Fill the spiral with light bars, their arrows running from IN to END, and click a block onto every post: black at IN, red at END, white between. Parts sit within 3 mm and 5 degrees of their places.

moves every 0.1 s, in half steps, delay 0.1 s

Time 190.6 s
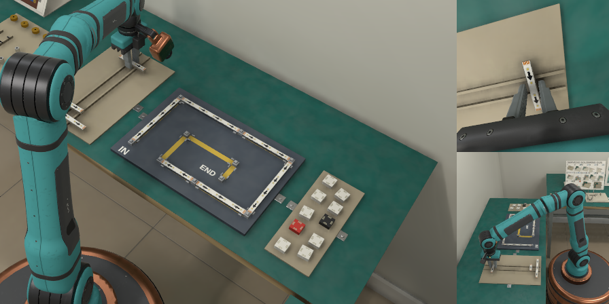C551 R446793567500600500557500582023

hold
hold
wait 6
R501478497
R502460496
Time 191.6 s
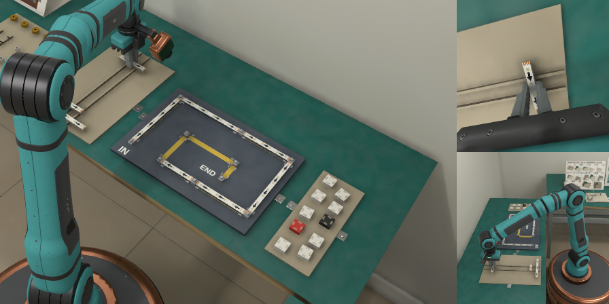C551 R446792567500600499556500583013

R508454486502490499500
R514462473502480499500
R524470450500468500500
R533474431500460500500
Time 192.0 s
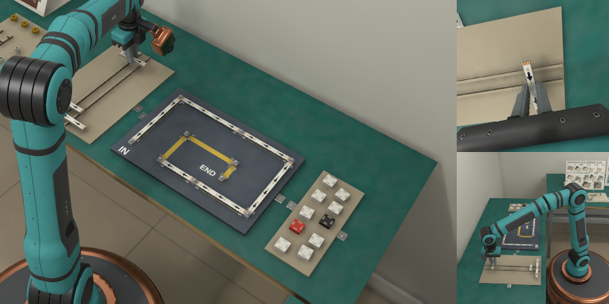C551 R447786564500600500548500588013

R538478416500456500500
R541482409500454500500
R541484409500454500500
R543486408500452500500
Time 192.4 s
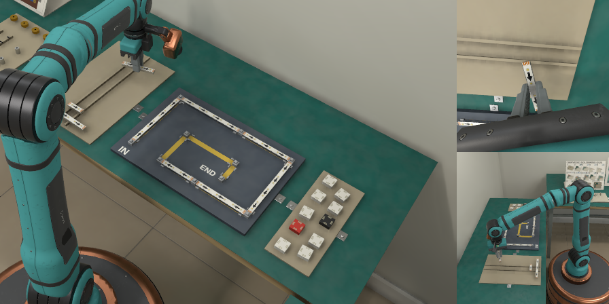C551 R453783551500600500526500597013

R543488408499452498500
R543492408499454498500
R541494409499454498500
R541496409500454500500
